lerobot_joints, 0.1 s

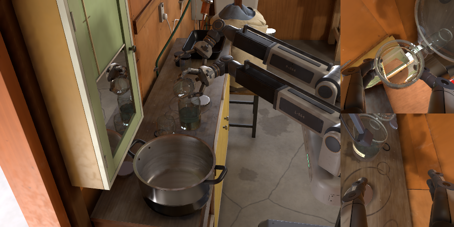R joints 29 102 153 48 -85 -34, 676 -313 215, 56 54 -63, 78 -7 63, 126, tips 0 -75 146, 12 74 147, -12 74 147. L joints -46 91 215 -86 -95 51, 653 -101 240, 65 76 -7, -51 36 -78, 67, tips 0 44 145, 12 -40 146, -12 -40 146. Torso joints 669. Camera 390 1185 1013, 21 -80 -57, -98 -21 -7
{"right_j1.pos": 29.2, "right_j2.pos": 102.3, "right_j3.pos": 152.9, "right_j4.pos": 48.1, "right_j5.pos": -85.1, "right_j6.pos": -33.8, "right_grip.pos": 100, "right_thumb_x.pos": 0.0, "right_thumb_y.pos": -74.9, "right_thumb_z.pos": 145.6, "right_index_x.pos": 11.5, "right_index_y.pos": 73.6, "right_index_z.pos": 146.7, "right_middle_x.pos": -11.5, "right_middle_y.pos": 73.6, "right_middle_z.pos": 146.7, "left_j1.pos": -45.8, "left_j2.pos": 90.9, "left_j3.pos": 214.9, "left_j4.pos": -86.0, "left_j5.pos": -95.2, "left_j6.pos": 50.9, "left_grip.pos": 53, "left_thumb_x.pos": 0.0, "left_thumb_y.pos": 44.1, "left_thumb_z.pos": 145.1, "left_index_x.pos": 11.5, "left_index_y.pos": -39.6, "left_index_z.pos": 146.5, "left_middle_x.pos": -11.5, "left_middle_y.pos": -40.2, "left_middle_z.pos": 146.2, "t1.pos": 668.7}

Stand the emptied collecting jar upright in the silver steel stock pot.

{"right_j1.pos": 29.2, "right_j2.pos": 102.3, "right_j3.pos": 152.7, "right_j4.pos": 48.0, "right_j5.pos": -85.0, "right_j6.pos": -33.8, "right_grip.pos": 100, "right_thumb_x.pos": 0.0, "right_thumb_y.pos": -74.9, "right_thumb_z.pos": 145.6, "right_index_x.pos": 11.5, "right_index_y.pos": 73.6, "right_index_z.pos": 146.8, "right_middle_x.pos": -11.5, "right_middle_y.pos": 73.6, "right_middle_z.pos": 146.8, "left_j1.pos": -43.6, "left_j2.pos": 95.5, "left_j3.pos": 198.0, "left_j4.pos": -72.1, "left_j5.pos": -93.0, "left_j6.pos": 57.7, "left_grip.pos": 41, "left_thumb_x.pos": 0.0, "left_thumb_y.pos": 8.3, "left_thumb_z.pos": 135.4, "left_index_x.pos": 11.5, "left_index_y.pos": -9.9, "left_index_z.pos": 139.6, "left_middle_x.pos": -11.5, "left_middle_y.pos": -9.4, "left_middle_z.pos": 139.1, "t1.pos": 668.8}
